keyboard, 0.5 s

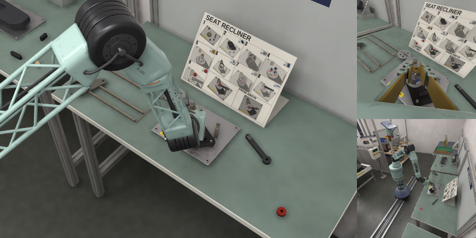R 51 1232 1070, 10 59 80, 99 0 -13, 24. Base. Camera 2242, 0 77 64, 100 0 0

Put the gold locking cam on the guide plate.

> f6 x10
